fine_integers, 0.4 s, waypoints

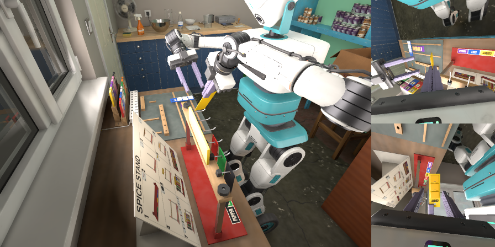R 377 -55 272, -16 75 -64, -99 -10 13, 58. L 365 60 295, 12 -55 -83, -6 83 -55, 1. Base. Camera 605 701 664, -19 -78 -60, -97 26 -3
37710,-5454,27229,-17934,17207,9552,5850,36488,5978,29458,-1385,29129,-8770,132,0,0,0

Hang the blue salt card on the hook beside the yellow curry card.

39636,-16578,23997,-15113,23483,8459,6150,35194,9313,29674,4808,28755,-6146,364,-3,4,-1
